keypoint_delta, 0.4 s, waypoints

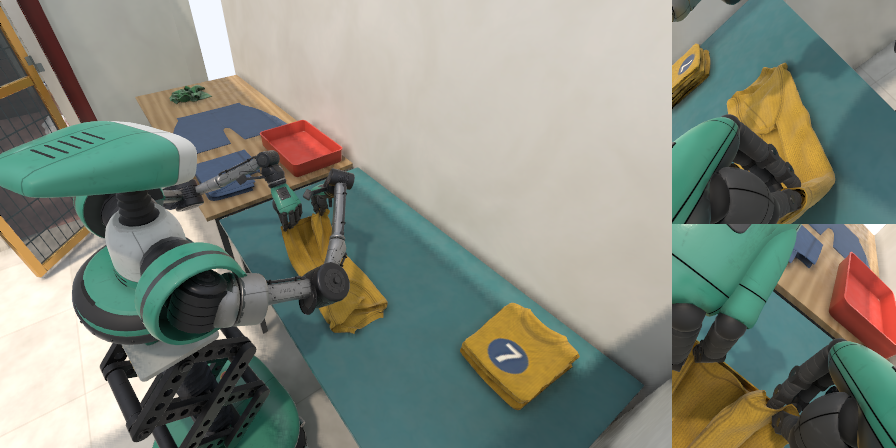R -69 777 940, -1 100 1, -54 -2 84, 0, tips 13 46 122, 22 54 126, 3 55 125, -12 48 121, -28 50 109. L -181 775 873, -2 100 1, -56 -2 83, 0, tips 15 -41 125, 21 -54 126, 5 -48 123, -13 -47 121, -28 -49 110. Base. Camera 1717, -1 66 75, 100 2 0

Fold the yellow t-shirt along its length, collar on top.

R519472470494500508494498508t506527485i497479490m501491495r500500500 L515471468492498511497500503t505462479i498523489m500507496r500499500l500499500 B500500500
